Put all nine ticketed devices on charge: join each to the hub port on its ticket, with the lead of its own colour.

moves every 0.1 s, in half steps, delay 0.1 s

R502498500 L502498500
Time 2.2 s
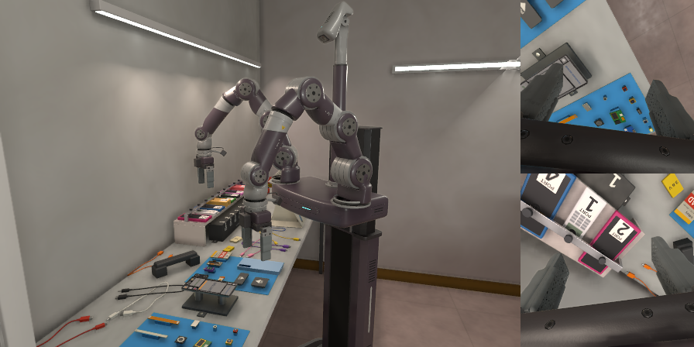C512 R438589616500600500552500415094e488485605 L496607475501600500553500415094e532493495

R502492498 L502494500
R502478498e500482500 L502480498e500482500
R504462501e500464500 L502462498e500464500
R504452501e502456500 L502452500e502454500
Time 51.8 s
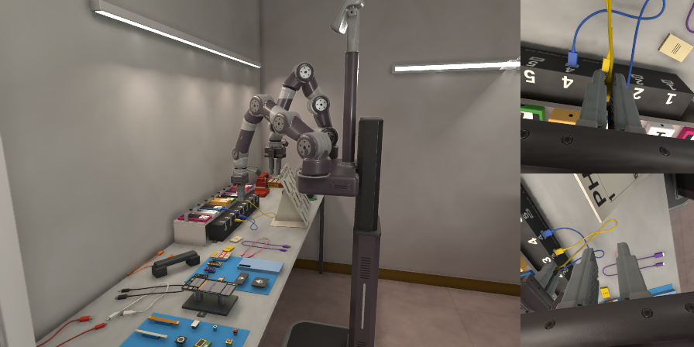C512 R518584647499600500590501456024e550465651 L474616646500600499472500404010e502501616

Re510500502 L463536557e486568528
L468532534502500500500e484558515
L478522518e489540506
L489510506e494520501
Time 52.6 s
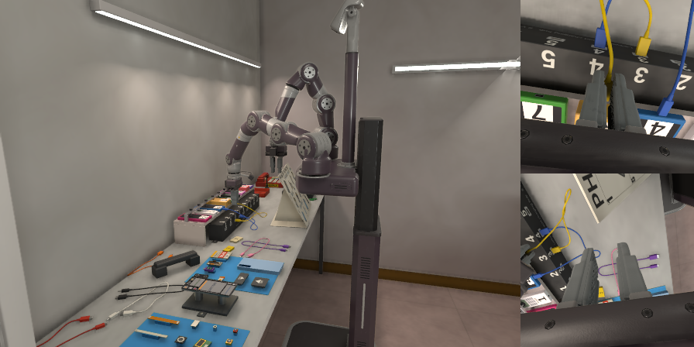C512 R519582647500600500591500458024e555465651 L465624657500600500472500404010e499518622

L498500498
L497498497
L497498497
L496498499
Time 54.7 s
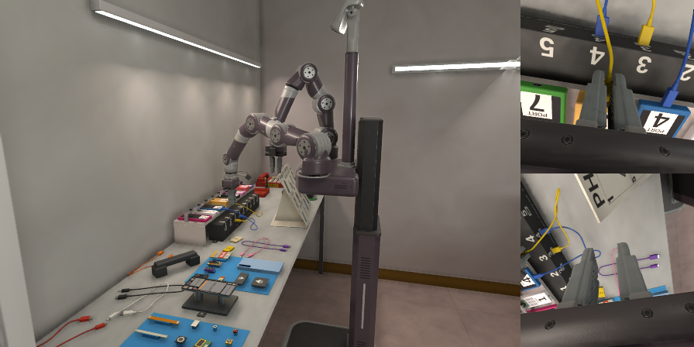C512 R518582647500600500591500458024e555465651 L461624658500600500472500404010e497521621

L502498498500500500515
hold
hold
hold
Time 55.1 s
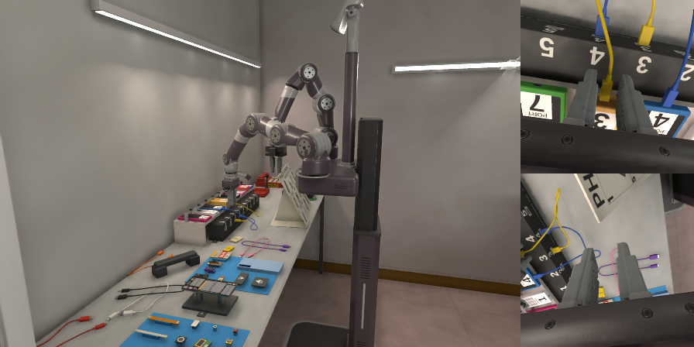C512 R518582647500600500591500458024e555465651 L461624658500600500472500404025e497521621

L507484495
L515460489500496500500
L525440477500490500500
L536430459500482500500
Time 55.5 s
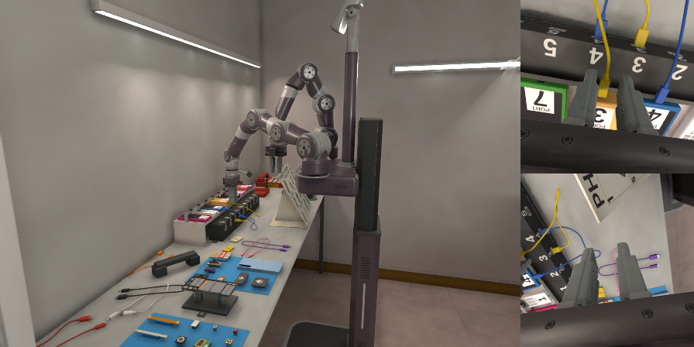C512 R518582647500600500591500458024e555465651 L463618657500600500474500403025e498516620

L542434438500478500500
L544452420500476500500
L544474409498476498500
L542492403498476498500
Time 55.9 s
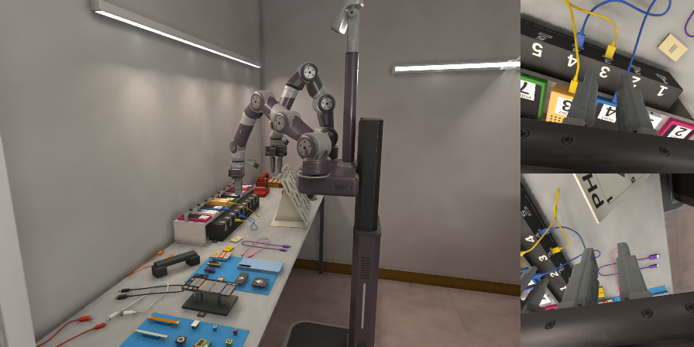C512 R519582647500600500591500458024e555465651 L473607643499600501490501400025e503497613

R500500500 L538504400498476500500
L536512399498476500500
R495506487 L536518401498476500500
R485520466 L534522401498476500500
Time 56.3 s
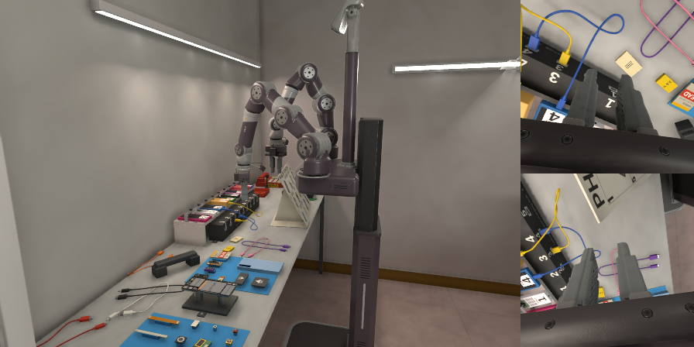C512 R518582647500600500591500458024e555466651 L481608622500600501508501400025e504489604

R473536443 L531526402498478500500
R465546427 L531530402498478500500
R461552418 L531530402498476500500
R461554416 L531530402500476500500
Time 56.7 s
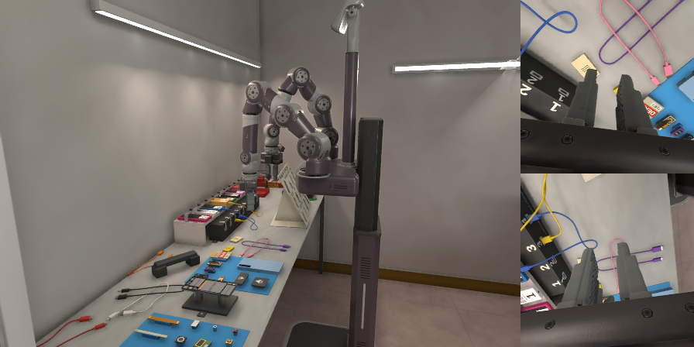C512 R512591634500600501591500458024e544471645 L488615601500600500525500403025e499488597

R463552416 L531530404500476500500
R463552418 L531530404498476500500
R461552418 L531532404498476500500
R461552418 L531532406498478500500
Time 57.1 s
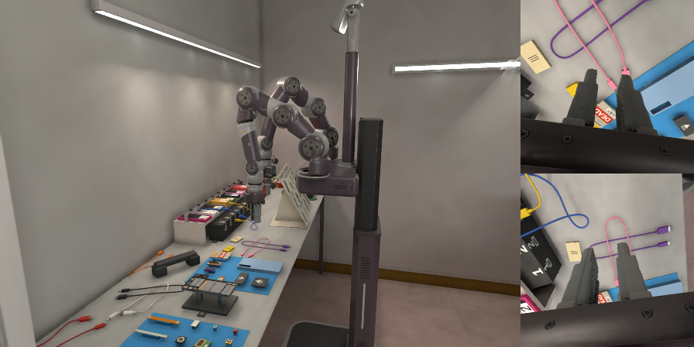C512 R503603616501600501591500458024e532482632 L494622581501600501542500409025e490494585

R461554418 L529530406498478502500
R461554418 L527528406498476502500
R461552418 L526526407498476500500
R461552418e484540472 L526524407498476500500e519528377
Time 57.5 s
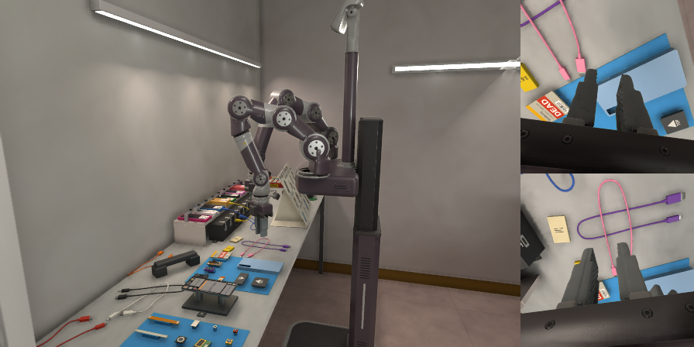C512 R494615598501600501591500458024e524496619 L500628560500600501558501418025e482503563

R462552420 L530520410498478500500
R460554420 L535514415498480500500
R462550422 L534510430498484500500
R466546429 L529506449498488500500
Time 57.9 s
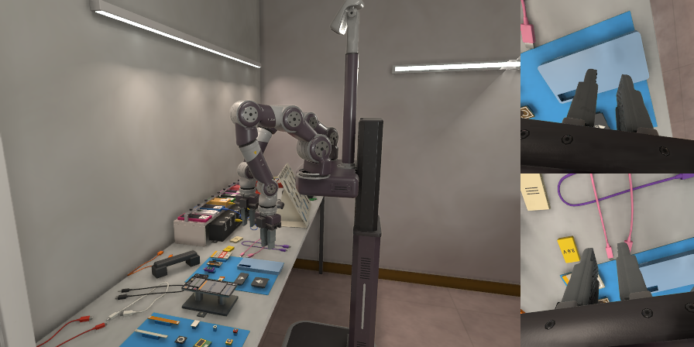C512 R485627581501600501591500458024e520513609 L507632542500600501570501429025e488508535

R472538443 L521502470496492499500
R478526460 L509500488
R489514477 L502500498
R496506491
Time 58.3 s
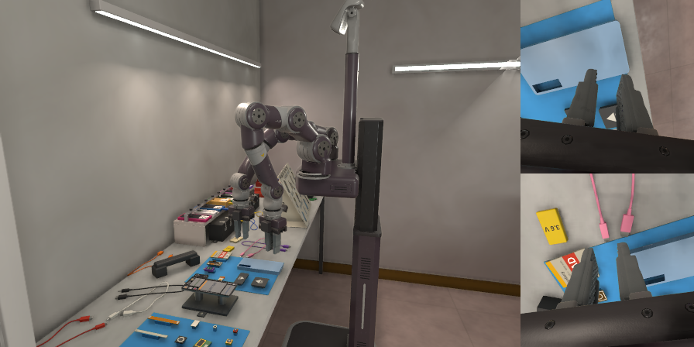C512 R479634569501600501591500458024e518529603 L510633536501600500573500432025e493509525

hold
R502498500
L502498500
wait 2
R503498505 L502498502
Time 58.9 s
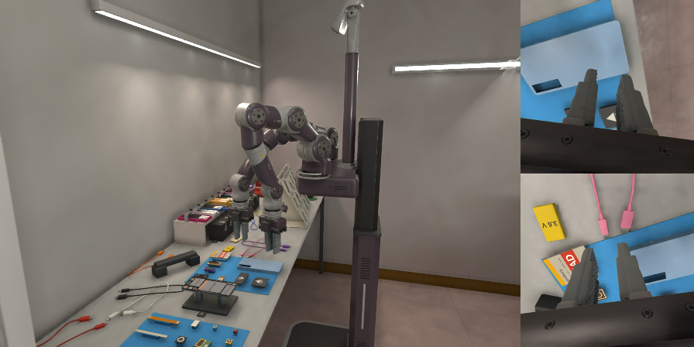C512 R479635569500600500591500458024e518531602 L510633536501600500573499432025e493509525

hold
hold
hold
R504526511500498500500
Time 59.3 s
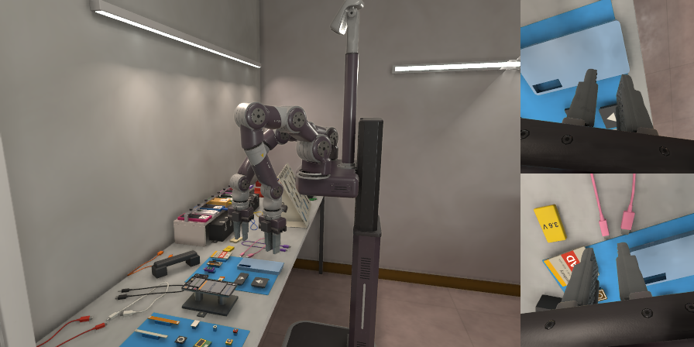C512 R479635569500600500591500458024e518530603 L510633536501600500573499432025e493509526

R506554520500496500500
R506566522
R505564515498498502500
R504550509
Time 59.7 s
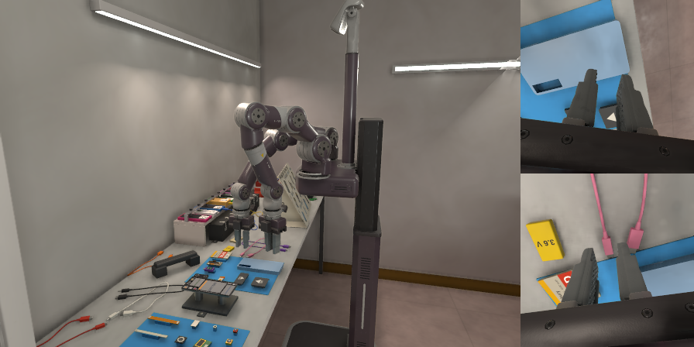C512 R480646573500600500592500460024e517537603 L510633536501600500573499432025e493509526

R503536505
R502522500
R502512500
hold
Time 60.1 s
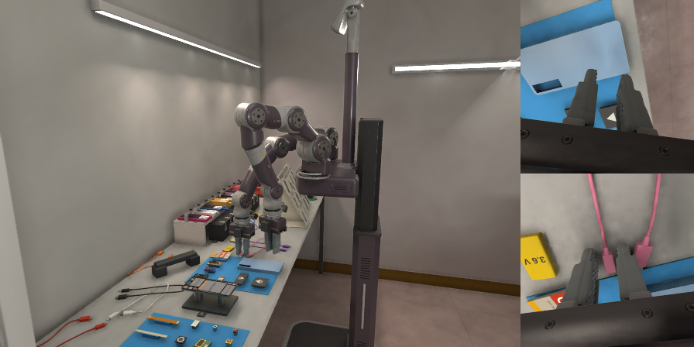C512 R480654573500600500592500460024e517545604 L510633536501600500573499432025e493509526

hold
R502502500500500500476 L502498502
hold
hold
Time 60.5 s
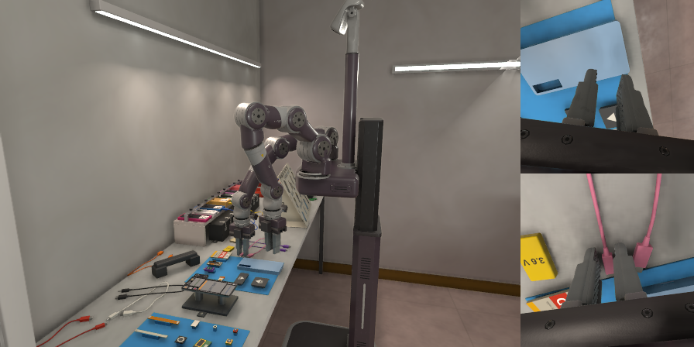C512 R480654573500600500592500460010e517546604 L510633536501600500573499432025e493509526

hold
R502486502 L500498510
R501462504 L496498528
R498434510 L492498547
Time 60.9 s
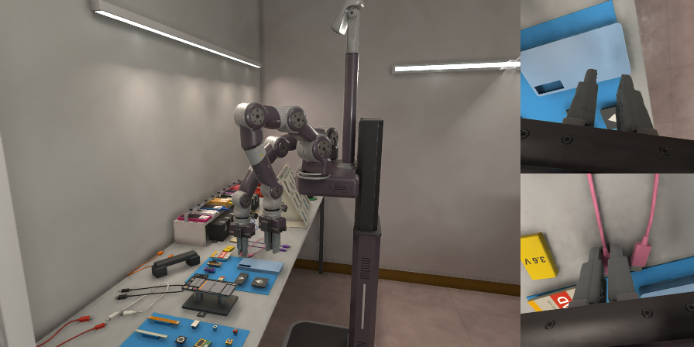C512 R480652573500600500592500460010e517545604 L509633538501600500573499432025e492510527

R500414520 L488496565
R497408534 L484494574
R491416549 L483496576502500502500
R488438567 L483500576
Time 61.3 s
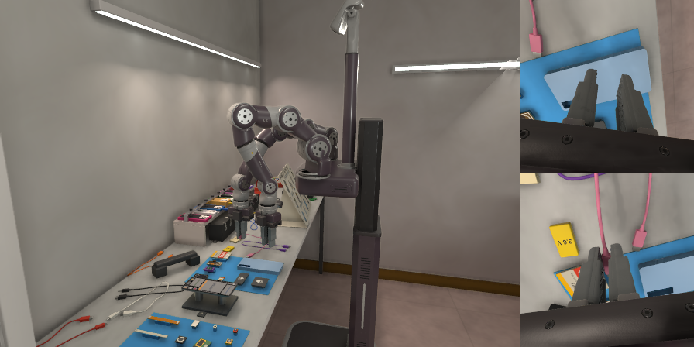C512 R479634578499600499592500460011e516527606 L506633551501600499573499432025e484510544

R484466583 L483506576
R482494592 L483512576
R480518594 L484516574
R481528588 L486516566
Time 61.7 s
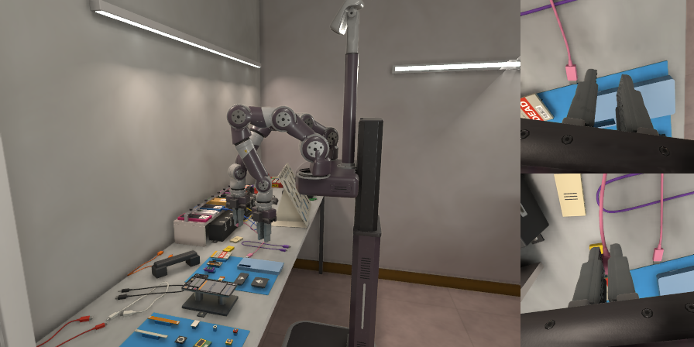C512 R474629596500600499592499460010e513517616 L502635568500600499573499432025e481511568

R485526581 L488514555
R488514565 L491510543
R492502545 L495506532
R496496526 L498502520
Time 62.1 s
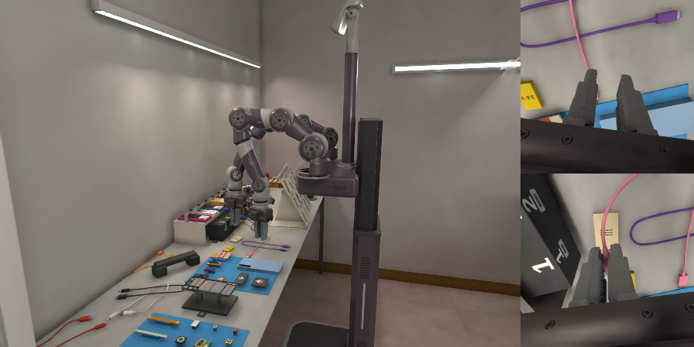C512 R471634612500600499592499460010e508519626 L499638579500600499573499432025e482513583

R499496512502500500500
hold
hold
hold
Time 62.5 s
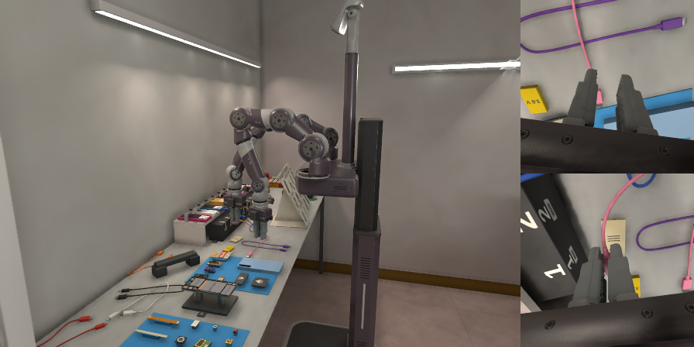C512 R470634614500600500592500460010e507519628 L498638580500600500573500432025e483513586

hold
R504498501 L486498487500486500500
L469498471500474500500
L457498462500466500500
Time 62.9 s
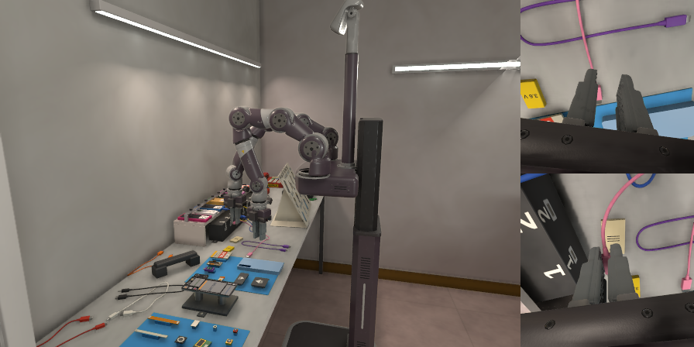C512 R470634614500600500592500460010e507519628 L496638578500600500578500437025e482513584

L456498460500464500500
L466498468500470500500
L480498481500480502500
L492498492
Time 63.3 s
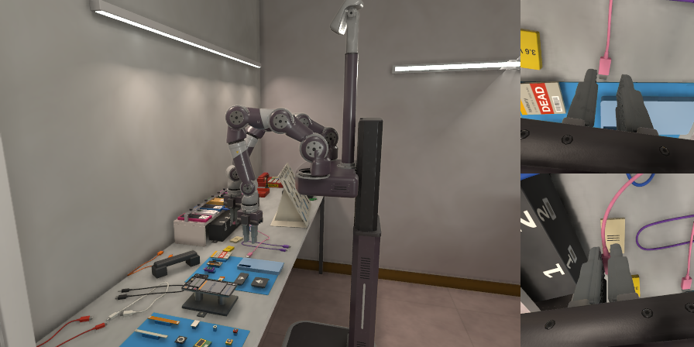C512 R470634614500600500592500460010e507519628 L488638570501600501590500457025e480512572

L498498498498498500500
hold
hold
L507520508
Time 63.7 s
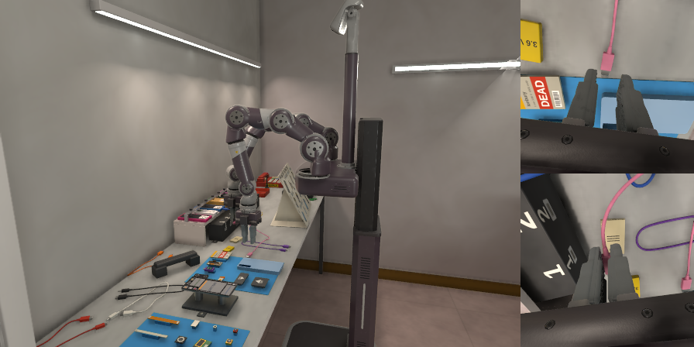C512 R470634614500600500592500460010e507519628 L487638569501600500591499459025e480512571

L509544514
L508552512
L505548505
R502498500 L503536503
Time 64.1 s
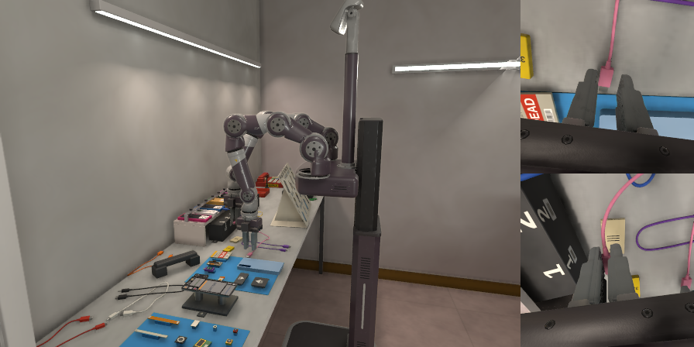C512 R470634614500600500592500460010e507519628 L488647571501600500591499459025e477520573

L504526501
L504516501
L502510502
L502504502
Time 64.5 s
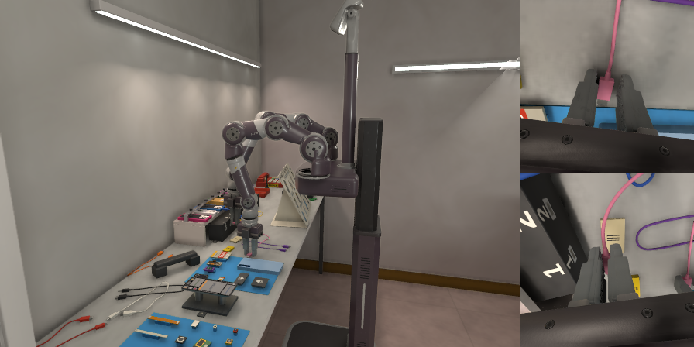C512 R470634614500600500592500460010e507519628 L488653571501600500591499459025e476527573

hold
hold
L502502500500500500475
hold
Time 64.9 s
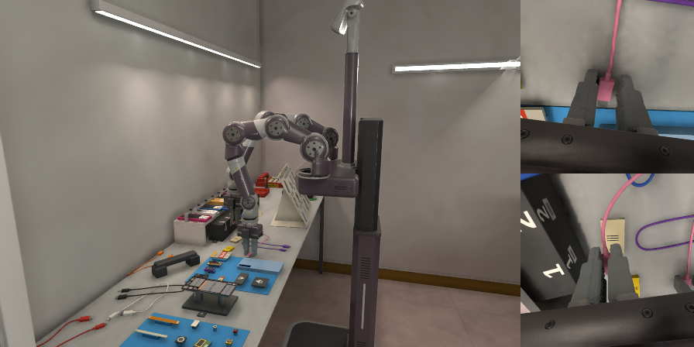C512 R470634614500600500592500460010e507519628 L488653571500600500591500459025e476527573

hold
hold
R504488509500506500500 L502488509500504500500
R509470523500516500500 L502464521500510500500
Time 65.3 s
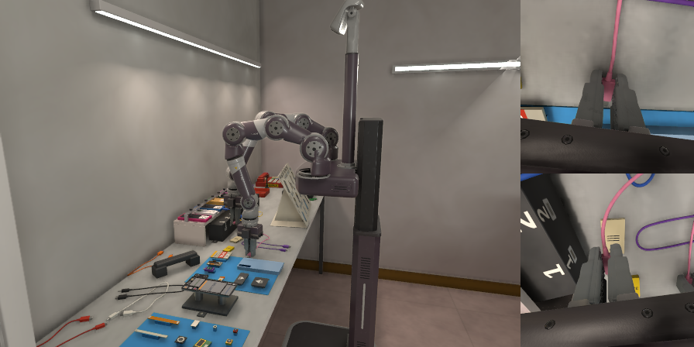C512 R470634614500600500592500460010e507519628 L488653571500600500591500459014e476527573

R516452540500528500500 L501446543500520500500
R520442558500538500500 L503440570500532500500
R524440569500542500500 L503444589500540500500
R526446577500544498500 L502450597500544500500
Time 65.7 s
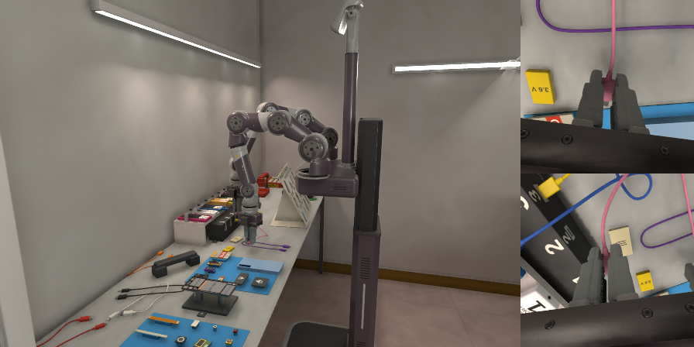C512 R473623624499600500580500440010e509509633 L488642583500600500582500443014e480517583

R527458582500544498500 L503456597500546498500
R529470584502544498500 L501460598502546498500
R528480586502544498500 L501464598502544498500
R529488590500546500500 L501464598502544500500
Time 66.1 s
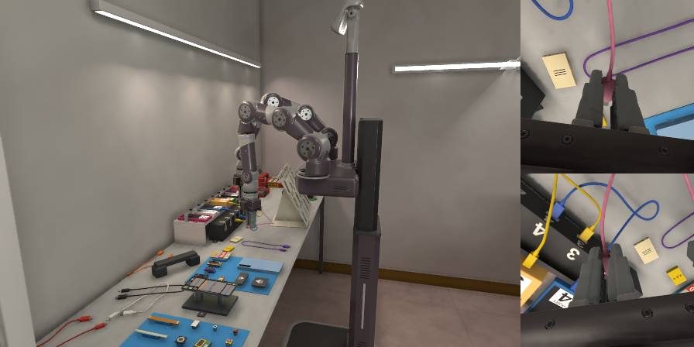C512 R479615641500600500556500417010e513498644 L488633604500600500558500419014e491507600

R531496593500546500500 L501466598500544500500
R531502591502544498500 L503468601500546500500
R529506590502544498500 L504468603502546500500
R529508590502544500500 L503466601502544498500
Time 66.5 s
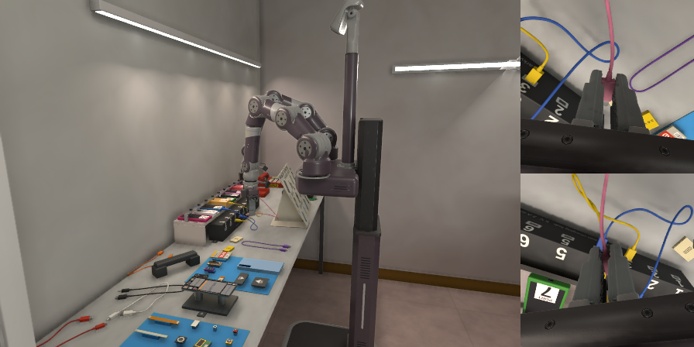C512 R485615661500600499525500403010e515495657 L487626626500600499528499404014e501502611

R529506590502544500500 L503464601500544498500
R529502590502544498500 L501464598500544500500
R529498584500542498500 L502464595502542500500
R525494575500538500500 L502466586502540498500
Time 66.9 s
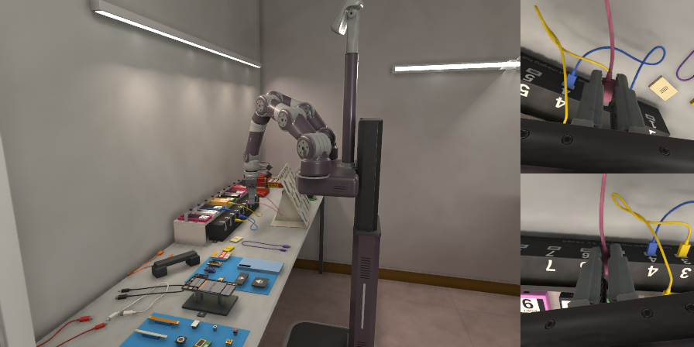C512 R491616680500600499492499400010e518495670 L487618648500600499495499400014e509502619

R520492560502530500500 L502472568502534498500
R516492540502522498500 L500478547502522500500
R509494523502512498500 L501486525502512500500
L500492508
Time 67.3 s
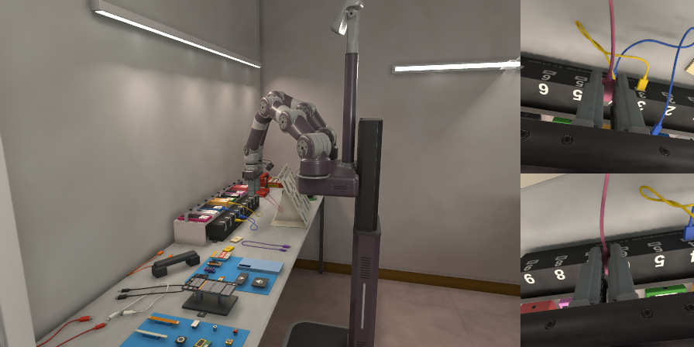C512 R494615692500600500472500404010e521494679 L487613662500600500474500404014e512503623

L502498500500502500500
hold
hold
L501498496
L501498496
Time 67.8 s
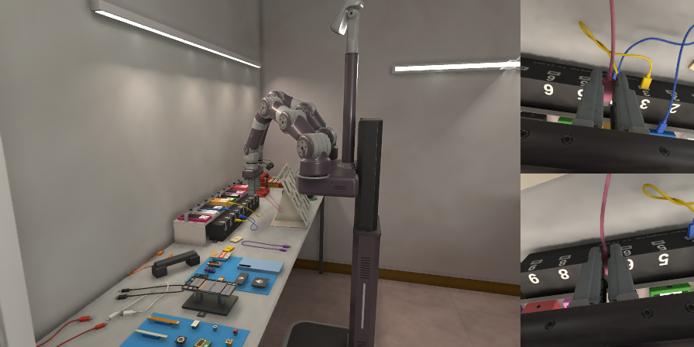C512 R495615693500600500472500404010e522494680 L487613662500600500472500404014e513504624

R501498494
hold
hold
hold
B500497500
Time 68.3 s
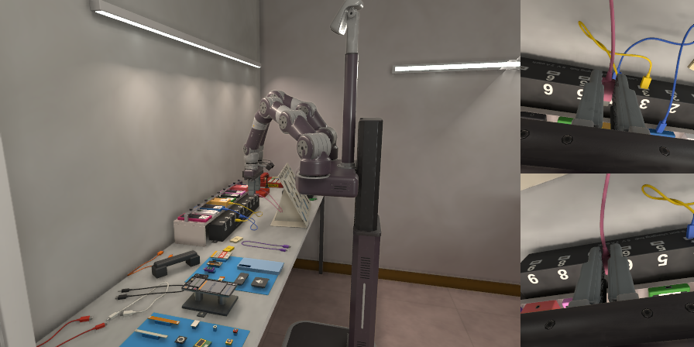C512 R494615692500600500472500404010e522494679 L487613662500600500472500404014e513504624

B501489500
B502476500
B503464500
R502500509498502502500 B504454500
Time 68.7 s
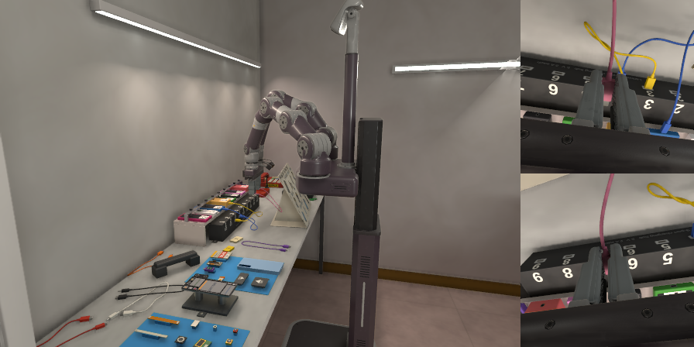C512 R495614696500600501472501404010e523494684 L488612665500600500472500404014e514504628

B505447500
B505443500
B505441499
B505442499
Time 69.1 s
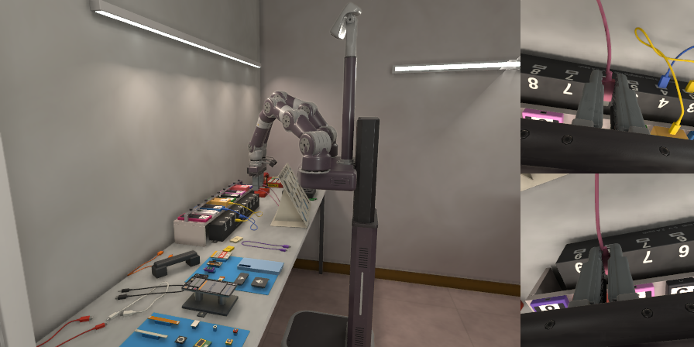C512 R500615719500600500471500404010e527494706 L493613689500600500472500404014e518504650

R503498497 B505446500
B504454500
B503463500
B502473500
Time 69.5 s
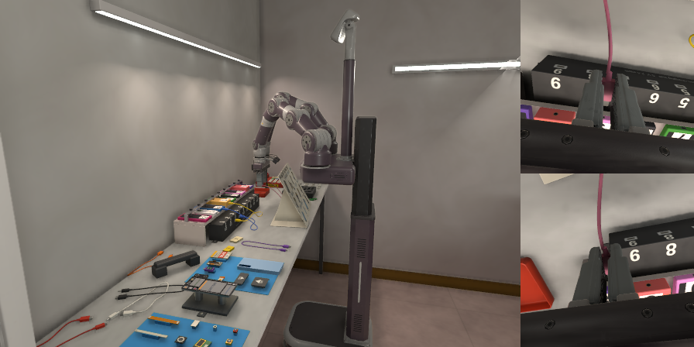C512 R505615743500600499471499404010e532494729 L498613713500600499472499404014e523504673

B501485500
hold
hold
hold
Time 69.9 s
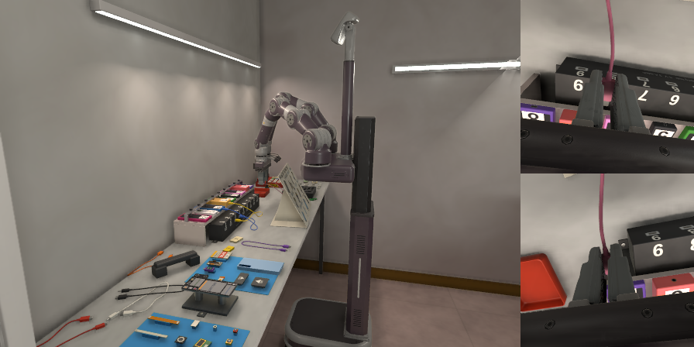C512 R507615750500600500471499404010e534494736 L500613720500600499472500404014e525503681

hold
hold
hold
hold
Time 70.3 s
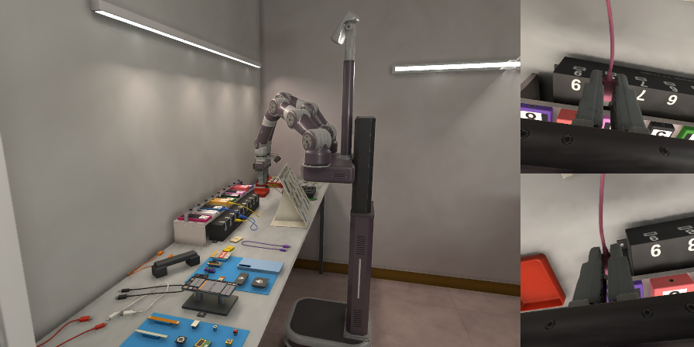C512 R507615749500600500471500404010e534494737 L499613719500600500472500404014e525504681

hold
hold
hold
hold
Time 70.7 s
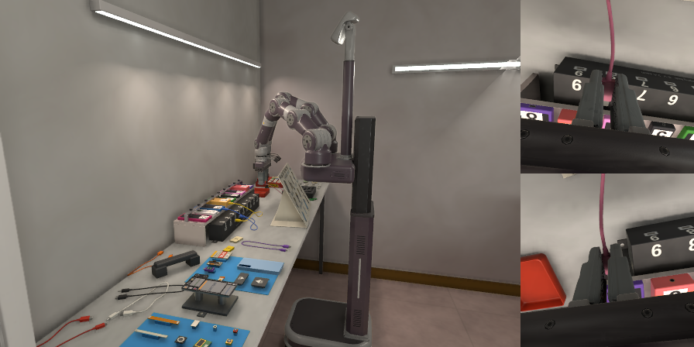C512 R507615749500600500471500404010e534494737 L499613719500600500472500404014e525504681

hold
hold
R505512513501500504500 L497530497501500504500
R508526528503500507500 L493562503503500507500
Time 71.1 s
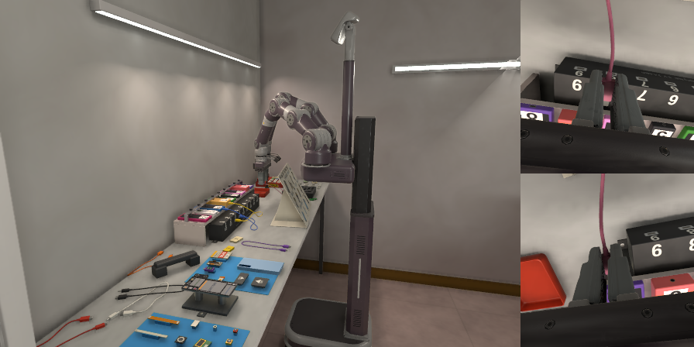C512 R507615749500600500471500404010e534494737 L499613719500600500472500404014e525504681

R510534539 L498580520
R512534539502500502500 L504584538
R512526531 L511578545
R510516519 L515566544
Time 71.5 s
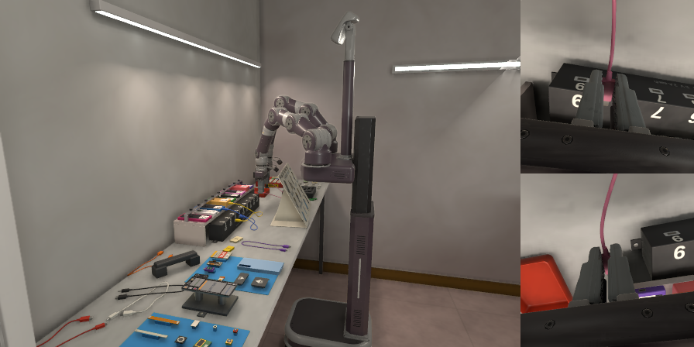C512 R509622757497600500471499404010e534500743 L499629724498600500472499404014e524518687

R507506508 L513552525
L505540507
L500520500
hold
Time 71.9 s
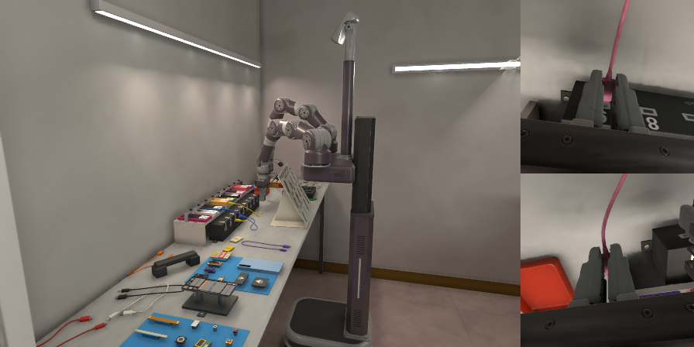C512 R510624760496600501471500404010e534502746 L500641730497600500472499404014e525531691

hold
L503498497
hold
L498498500
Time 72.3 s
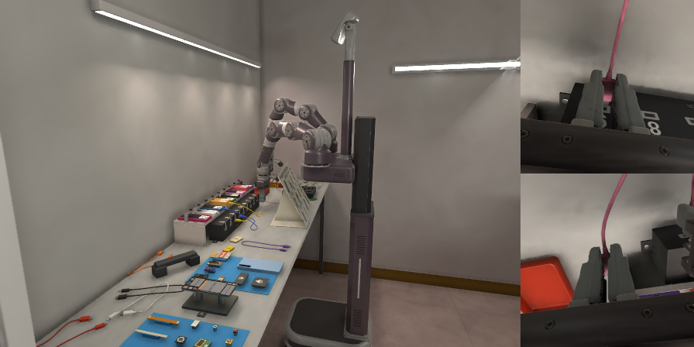C512 R510624760496600501471500404010e534502746 L500642730497600501472500404014e525532691

L494498501500498500500
L485498503
L481498504
L485498501
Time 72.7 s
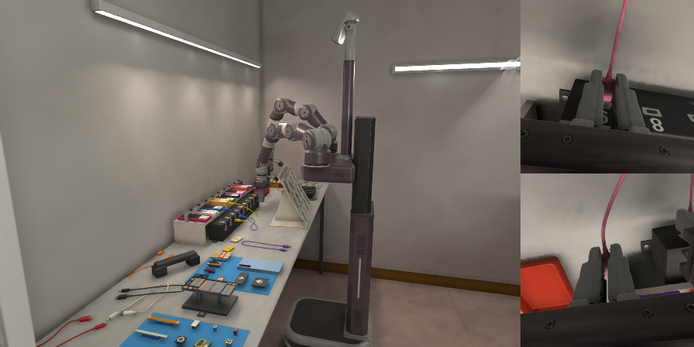C512 R510624760496600501471500404010e534502746 L498642731498600500472500404014e524533690

hold
hold
L485498503
L474498507
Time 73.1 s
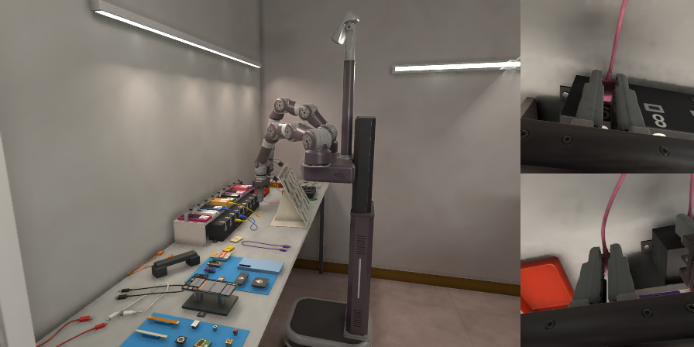C512 R510624760496600501471500404010e534502746 L497642731498600500472500404014e523534690

L468498507
L461500510
L461500510
L463500510
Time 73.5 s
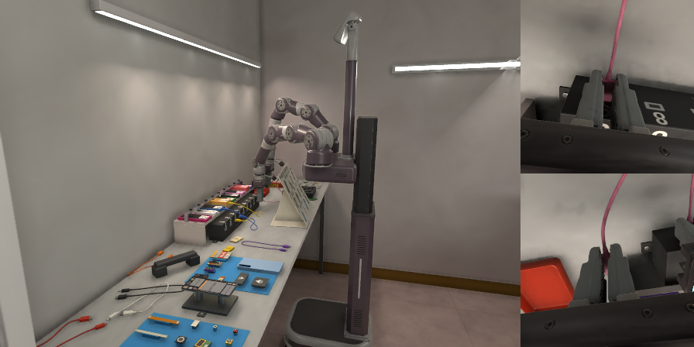C512 R511624760496600501471500404010e534502746 L497642731501600499472499404014e522538690

L483500504
L500500498
L505500495
hold
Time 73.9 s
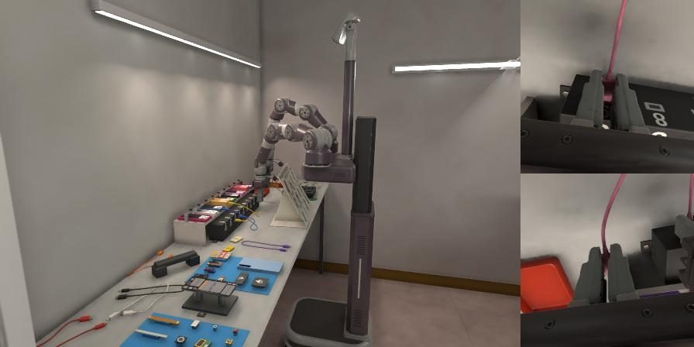C512 R509624760496600501471500404010e533502746 L497642731498600501472500404014e523535690

hold
hold
L505496497500500500500 B500500500
R501498496
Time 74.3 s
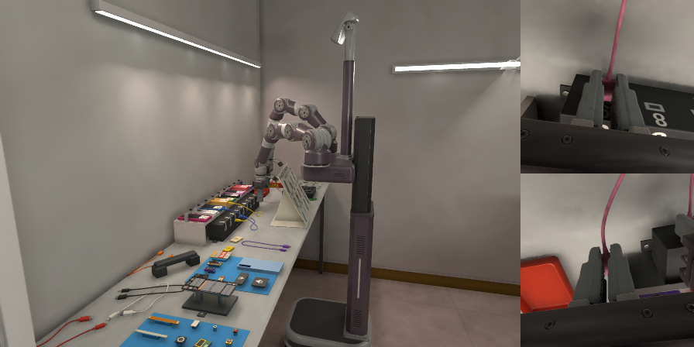C512 R509624760496600501471500404010e533502746 L497642731497600501472500404014e523534690

hold
L503496497
hold
hold
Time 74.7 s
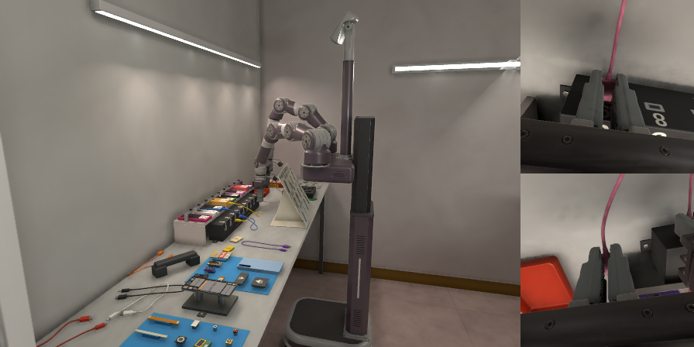C512 R509624760496600501471500404010e533502746 L497642731498600501472500404014e523534690

hold
hold
L503498497500500500510
hold
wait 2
